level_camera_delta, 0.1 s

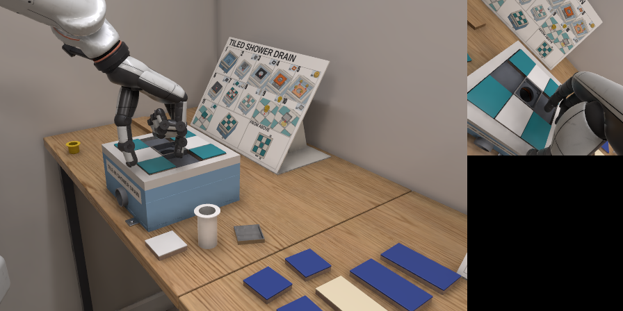R -152 355 803, 3 98 -19, 81 9 58, 52, tips 21 17 177, 21 119 178, 9 62 105, -14 57 94, -30 56 83. Base. Camera 492, 0 41 91, 100 -1 0

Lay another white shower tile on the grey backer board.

R506486467505500502504t501497500i500501500m500500499l500500500
